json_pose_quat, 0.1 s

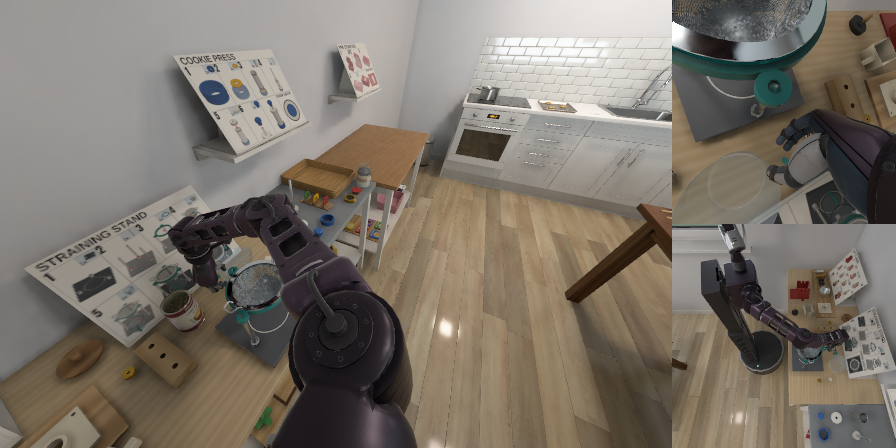R 505 -424 901, 14 -54 -83, -21 80 -56, 28, tips 13 19 104, 20 59 105, 5 60 105, -8 33 55, -18 33 50. Base. Head -77 40. Camera 70 -86 1472, 17 -74 -65, -98 -22 0
{"arm": {"position": [0.505, -0.424, 0.901], "rotation": [0.035, -0.120, 0.948, -0.291], "gripper": 0.028, "thumb": [0.013, 0.019, 0.104], "index": [0.020, 0.059, 0.105], "middle": [0.005, 0.060, 0.105], "ring": [-0.008, 0.033, 0.055], "little": [-0.018, 0.033, 0.050]}, "base": [0.000, 0.000, 0.000], "head": [-1.349, 0.701]}

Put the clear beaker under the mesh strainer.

{"arm": {"position": [0.506, -0.428, 0.894], "ring": [-0.009, 0.033, 0.055], "little": [-0.018, 0.033, 0.049]}}
